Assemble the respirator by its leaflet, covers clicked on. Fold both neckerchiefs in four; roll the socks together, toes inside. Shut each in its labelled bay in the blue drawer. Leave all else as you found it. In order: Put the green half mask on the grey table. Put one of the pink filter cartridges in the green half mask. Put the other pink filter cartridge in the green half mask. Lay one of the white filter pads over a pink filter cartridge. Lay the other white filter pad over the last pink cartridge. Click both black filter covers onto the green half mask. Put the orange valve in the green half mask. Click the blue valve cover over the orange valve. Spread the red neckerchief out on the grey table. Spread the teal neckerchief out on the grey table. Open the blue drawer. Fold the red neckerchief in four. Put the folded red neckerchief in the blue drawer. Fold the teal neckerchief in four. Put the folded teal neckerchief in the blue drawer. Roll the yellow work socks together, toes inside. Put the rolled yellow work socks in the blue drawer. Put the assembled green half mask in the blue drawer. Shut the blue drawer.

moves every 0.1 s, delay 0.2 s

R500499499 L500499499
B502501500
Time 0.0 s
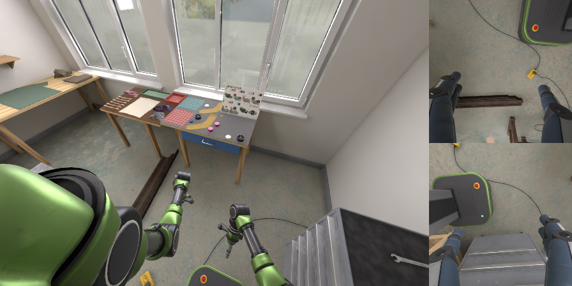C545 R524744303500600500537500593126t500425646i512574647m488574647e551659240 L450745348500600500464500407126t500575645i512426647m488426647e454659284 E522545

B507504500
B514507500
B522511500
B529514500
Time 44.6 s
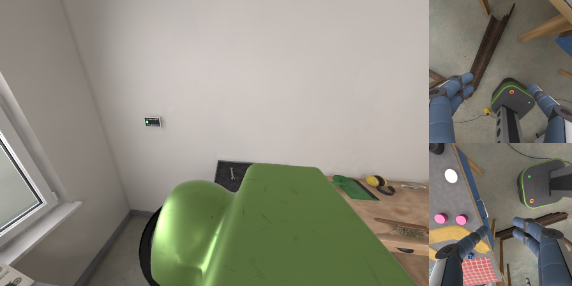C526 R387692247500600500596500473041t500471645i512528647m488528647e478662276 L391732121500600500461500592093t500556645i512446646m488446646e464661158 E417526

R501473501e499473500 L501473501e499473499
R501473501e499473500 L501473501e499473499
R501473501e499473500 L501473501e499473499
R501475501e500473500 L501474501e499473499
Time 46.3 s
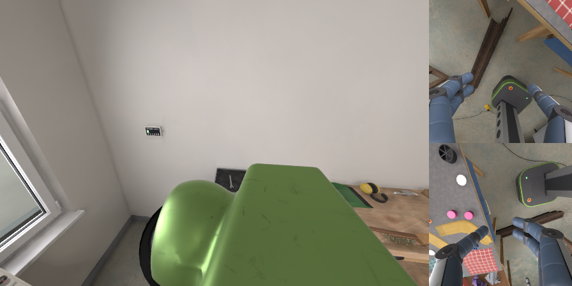C525 R381696245500600500596500472041t500471645i512528647m488528647e474666276 L384737119500600501462500593093t500556645i512446646m488446646e457664158 E417526

B511475465
B512470459
B513465453
B515461448
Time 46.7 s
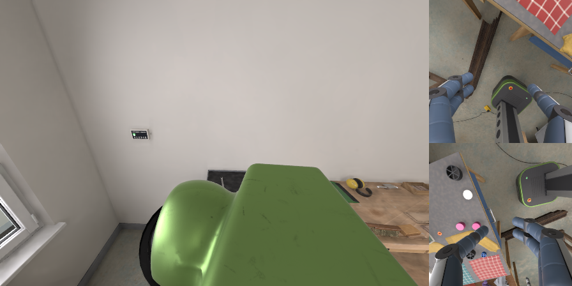C525 R382696259500600500595500468041t500471645i512528647m488528647e476666283 L380736133500600500467500594093t500556645i512446646m488446646e454664166 E417526

B516458442
B517454437
L501498501 B518451433
B519448429
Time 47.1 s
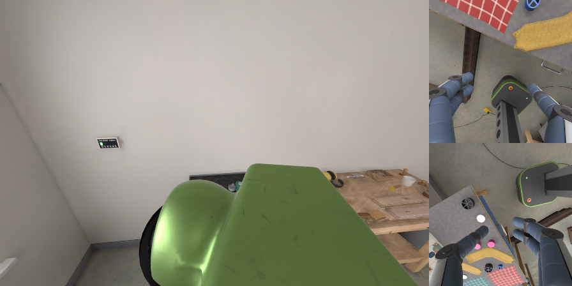C525 R387694258500600500595500469041t500471645i512528647m488528647e481664287 L385734131500600500466500594093t500556645i512446646m488446646e457662170 E417526

B520445425
B521442422
B521441420
B521440418
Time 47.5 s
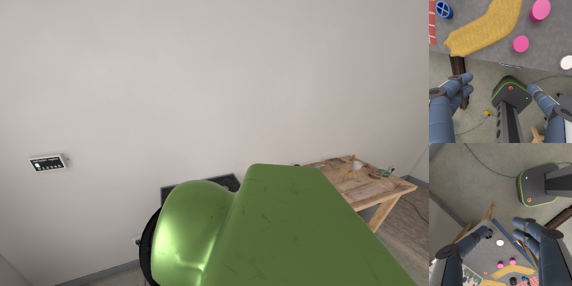C525 R382694272500600500593500464041t500471645i512528647m488528647e477664292 L374734145500600500471500596093t500556645i512446646m488446646e450662176 E417526

B522438416
B522437416
B522438416
B521438416
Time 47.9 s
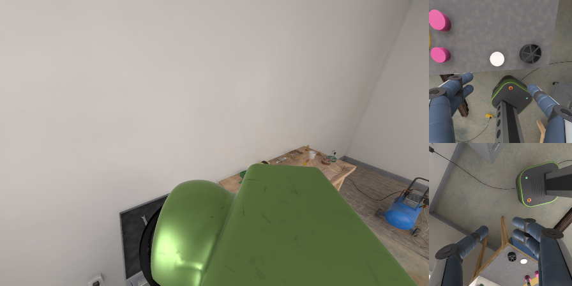C526 R384697262500600500594500466041t500471645i512528647m488528647e479667289 L380737135500600500468500595093t500556645i512446646m488446646e452665173 E417526

B521439417
B521440418
B521441420
B521443423
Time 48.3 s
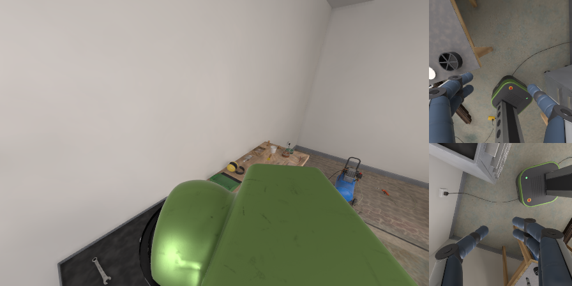C526 R383698259500600500594499467041t500471645i512528647m488528647e479668287 L380738132501600500467500594093t500556645i512446646m488446646e452666170 E417526

B520446426
B519448429
B518451434
B517455439
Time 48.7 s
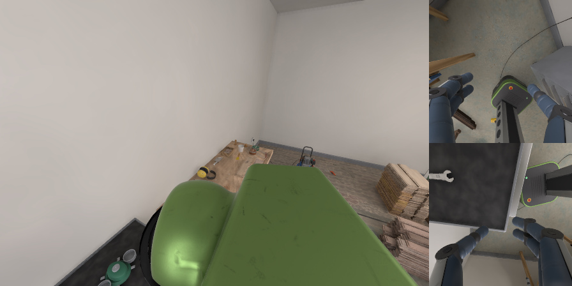C526 R385696257500600499595499468041t500471645i512528647m488528647e480666286 L383736131501600500466500594093t500556645i512446646m488446646e456664169 E417526

B516459443
B514462448
B513466454
B511471460
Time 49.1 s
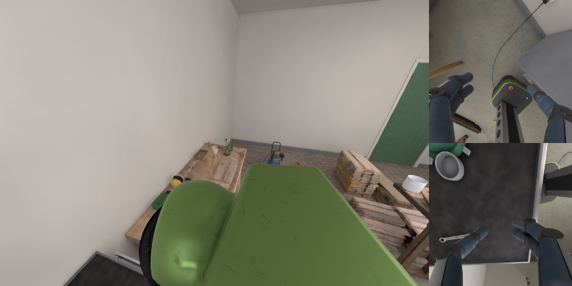C525 R385695257500600499595499468041t500471645i512528647m488528647e478665282 L383735131500600500466500594093t500556645i512446646m488446646e457664164 E417526

B510476466
B508480473
B506485480
B504490486
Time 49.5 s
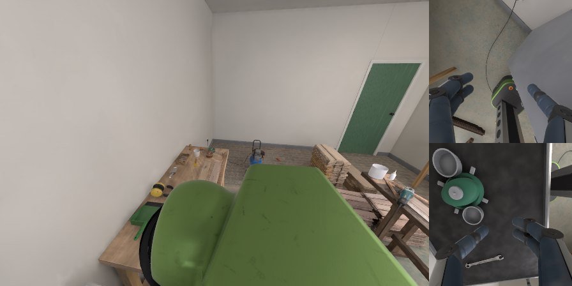C526 R384696251500600499596500471041t500471645i512528647m488528647e477666279 L385736124500600500463500593093t500556645i512446646m488446646e458665161 E417526

B503495493
hold
hold
hold
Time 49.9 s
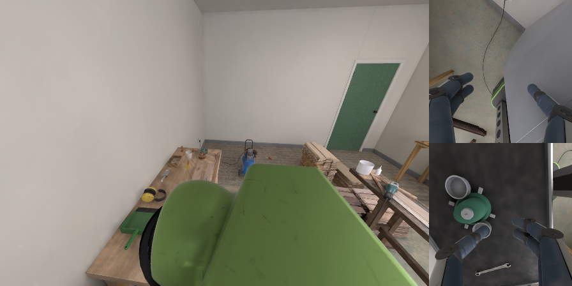C526 R386692245500600499596500473041t500471645i512528647m488528647e478662273 L390732118500600500462500592093t500556645i512446646m488446646e463660155 E417526

hold
hold
hold
E508502
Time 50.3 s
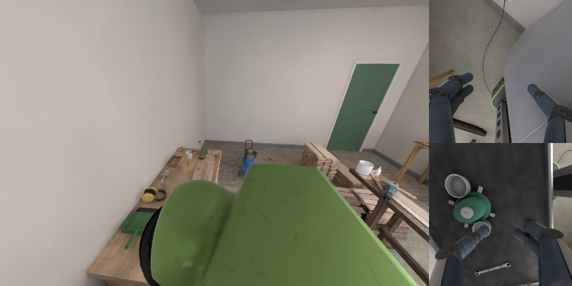C526 R382697248500600500596500472041t500471645i512528647m488528647e474667277 L385738121500600500462500593093t500556645i512446646m488446646e458665158 E417526

E528508
E557516
E588524
E616532
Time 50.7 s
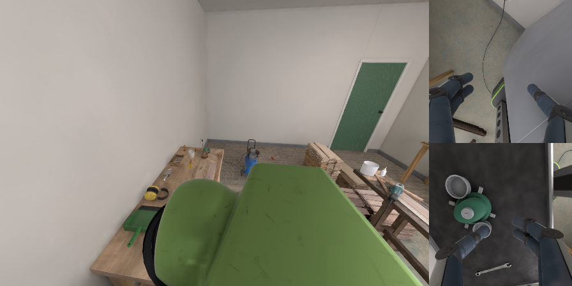C526 R386692247500600500596500471041t500471645i512528647m488528647e479662274 L388732120500600500463500593093t500556645i512446646m488446646e461660156 E423527

E638538
E652542
E657543
E652542
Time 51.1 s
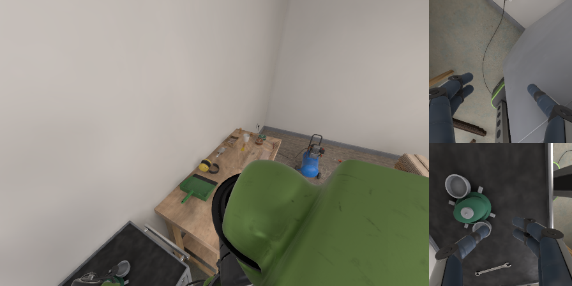C532 R400695291500600500578500437041t500471645i512528647m488528647e496665281 L354735173500600500501500600093t500556645i512446646m488446646e436663178 E449535

E637538
E615532
E585524
E552514
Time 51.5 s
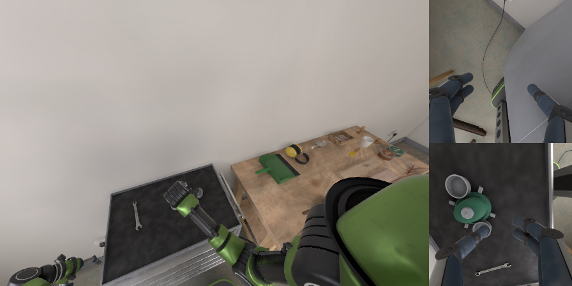C543 R464689338500600500520500402041t500471645i512528647m488528647e532659269 L353729276500600500564500577093t500556645i512446646m488446646e420657228 E486545

hold
hold
hold
hold
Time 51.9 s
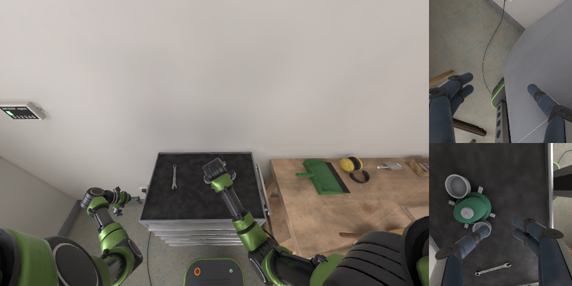C548 R501690347500600500487500401041t500471645i512528647m488528647e543660260 L376730324500600500586500552093t500556645i512446646m488446646e424658258 E500549

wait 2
R502500502500499500500t500497500i500503499m500503499 L499493497
R502501505500498500500t500489500i500511499m500511499 L498487496
R503503509500496500500t500481500i500519500m500519500 L497479493
R503504511500495500500t500475500i500525500m500525500 L497474492
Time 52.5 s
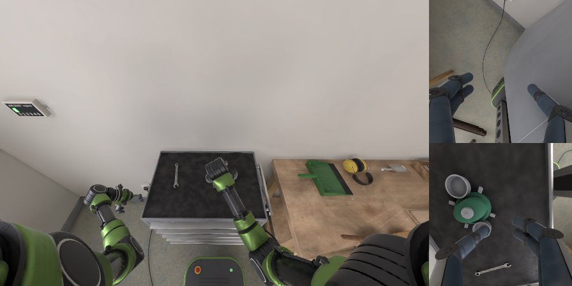C548 R503690347500600500486500401043t500469645i512529647m488529647e544659260 L378729326500600500587500550093t500556645i512446646m488446646e425658259 E500549

R504504513501495500500t500473500i500527500m500527500 L499470491500499500500
R504504514501495500500t500474500i500527500m500527500 L502468492500498500500
R504504514501495501500t500481499i500517500m500517500 L509469493500496500500
R504504514500494501500i500511499m500511499 L516471494500495500500
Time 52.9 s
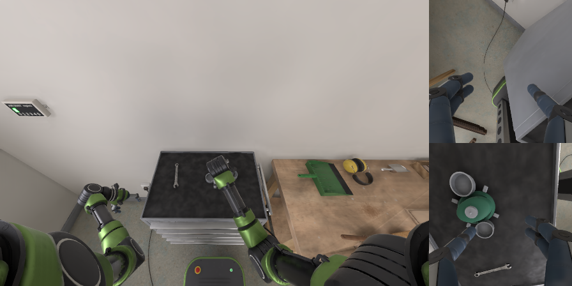C548 R504691352500600500491500400102t500440646i512559647m488559647e543659262 L377720324500600500586500550093t500556645i512446646m488446646e426659257 E500549

R505504514500494500500 L522474495500494500500
R505505515500494500500 L525475496500494500500
R504505515501494500500 L527477496500493500500
R504505514501494500500 L527477497500493500500
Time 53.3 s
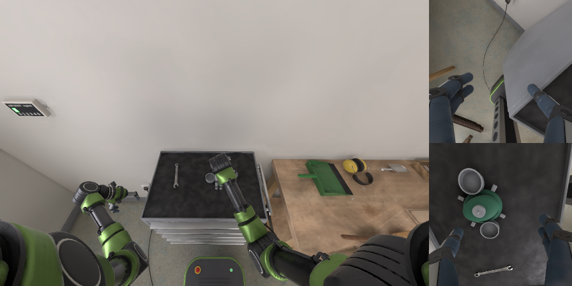C548 R505693357500600499498499400126t500425645i512574647m488574647e543658265 L382711322500600500583500556093t500556645i512446646m488446646e431660253 E500549

R504504514501494500500 L527477497500493500500
R504504514500494500500 L527477497500493500500
R504504515500495500500 L527478496500493499500
R505505514500495500500 L526478497500493499500
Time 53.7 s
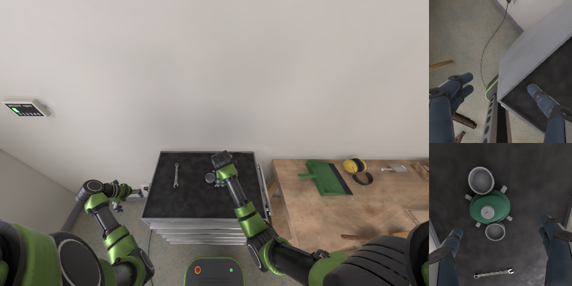C548 R506695362500600500505500400126t500425645i512574646m488574646e542657268 L390703322500600500578500562093t500556645i512446646m488446646e437661248 E500549

R504504513501495501500 L525479497500493500500
R503503512501495501500 L522481497500494500500
R503503509501496500500 L518485497500495500500
R503502507500497500500 L514488498
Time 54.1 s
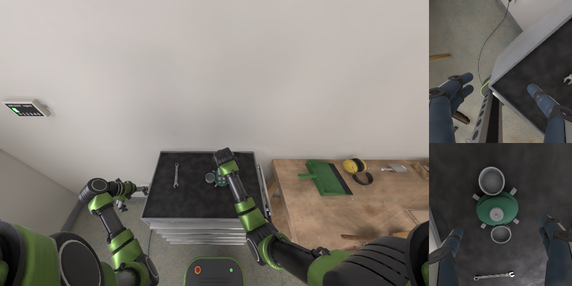C548 R507696367500600500511500401126t500425645i512574646m488574646e542656271 L399696321500600500573500569093t500556645i512446646m488446646e441662244 E500549

L509493498500498500500
hold
hold
hold
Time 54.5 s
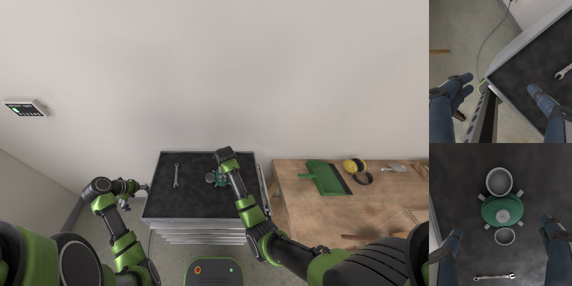C548 R507697370500600500515500401126t500425645i512574646m488574646e542655273 L403692321500600500570500571093t500556645i512446646m488446646e442662243 E500549

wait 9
R501503498
R502507498
R503512497
R503514496
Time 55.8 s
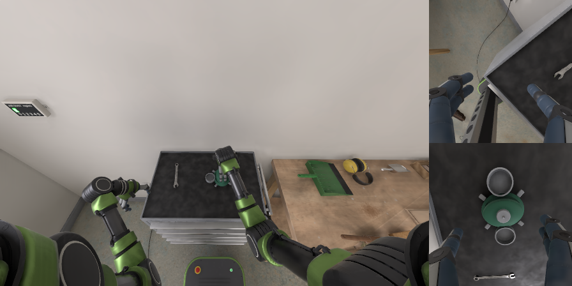C548 R507698370500600500515500401126t500425645i512574646m488574646e542656273 L403692321500600500570500571093t500556645i512446646m488446646e442662243 E500549

R503516496
R503518496501499500500
R503519497
R503519497
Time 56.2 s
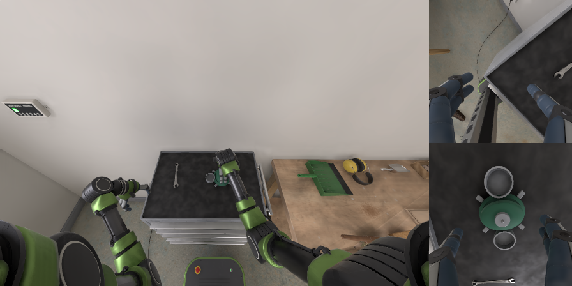C548 R508703369500600500515500401126t500425645i512574646m488574646e543656271 L403692321500600500570500571093t500556645i512446646m488446646e442662243 E500549

R502519498500500500500
R501518499
R501517499
R501515499
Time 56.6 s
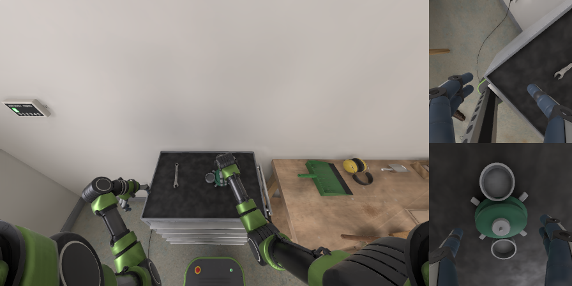C548 R509710368500600500515500401126t500425645i512574646m488574646e543657270 L403692321500600500570500571093t500556645i512446646m488446646e442662243 E500549

R501512499
R501509499
R500505499
R500502499
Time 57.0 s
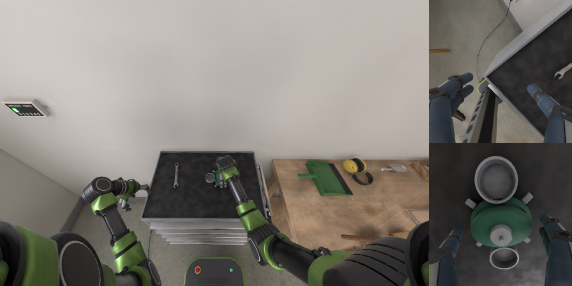C548 R509715368500600500515500401126t500425645i512574646m488574646e543657270 L403692321500600500570500571093t500556645i512446646m488446646e442662243 E500549

hold
hold
Rt500505500i500496500m500495500
R501499498500501500500t500513500i500488500m500488500
Rt500513500i500488500m500488500
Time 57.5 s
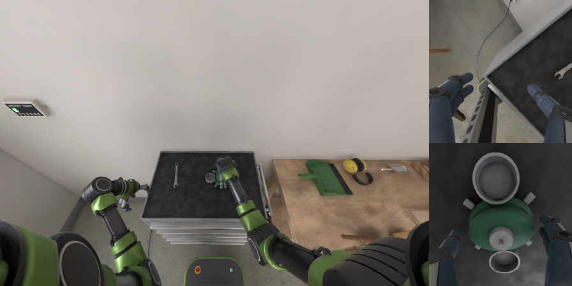C548 R508716369500600500515500401126t500425645i512574647m488574646e543657270 L403692321500600500570500571093t500556645i512446646m488446646e442662243 E500549

Rt500512500i500489500m500489500
Rt500512500i500489500m500489500
Rt500512500i500489500m500489500
Rt500501500i500499500m500501500
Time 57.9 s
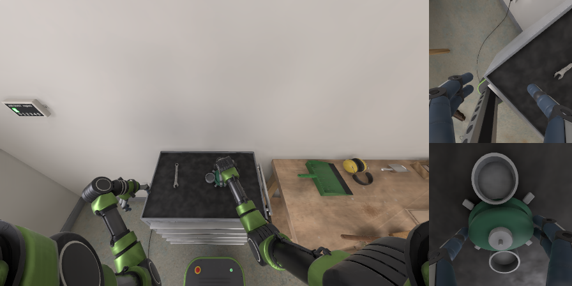C548 R509716368500600500515500401102t500440645i512560647m488559647e543657270 L403692321500600500570500571093t500556645i512446646m488446646e442662243 E500549

Rt500508501i500495501m500496501
Rt500517501i500488501m500489501
Rt500523500i500483501m500484501
Rt500521500m500484501
Rt500522499i500480500m500481500
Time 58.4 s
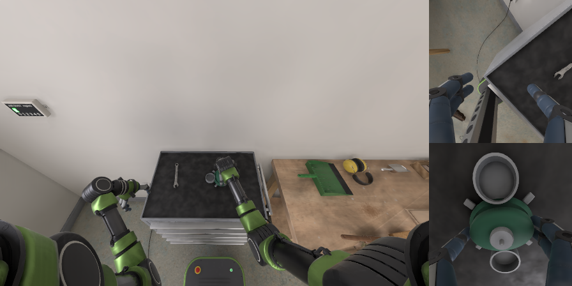C548 R508716368500600500515500401094t500446645i512557647m488556647e543657270 L403692321500600500570500571093t500556645i512446646m488446646e442662243 E500549

Ri500480500m500481500
Rt500521499m500481500
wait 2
R501499499
hold
R501496499t500517500i500486500m500486500
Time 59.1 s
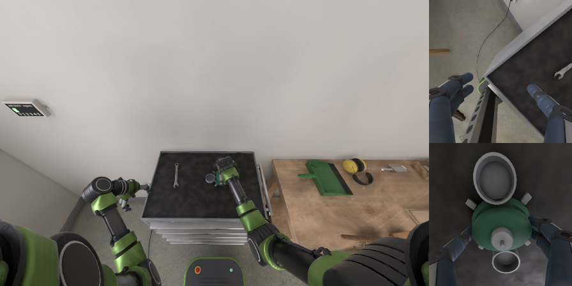C548 R509716368500600500515500401085t500450645i512552647m488552647e543657270 L403692321500600500570500571093t500556645i512446646m488446646e442662243 E500549

R501491499t500515500i500488500m500488500
R501484499t500513500
R501479499t500512500i500489500m500489500
R501475497t500511500m500490500
R501473494t500515499i500486500m500486500
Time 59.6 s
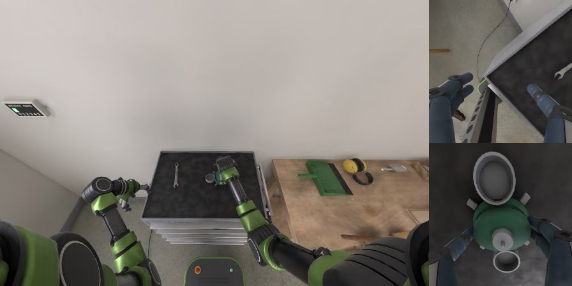C548 R509712368500600500515500401083t500451645i512552647m488551647e543657270 L403692321500600500570500571093t500556645i512446646m488446646e442662243 E500549

R501475487500501500500
R500480480500503500500i500487500
R500485475500504500500m500487500
R500488473500505500500t500513500i500489500m500488500
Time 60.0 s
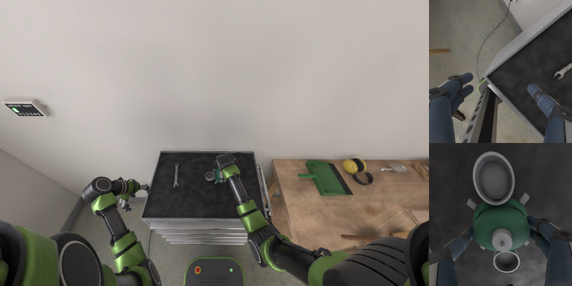C548 R509704366500600500514500401082t500452645i512551647m488550647e544658267 L403692321500600500570500571093t500556645i512446646m488446646e442662243 E500549

R501490471499505500500t500511500i500490500m500490500
R501491471499506500500t500510500i500491500m500491500
R501492472500505500500t500509500i500492500
R501493474500505500500t500508500m500492500
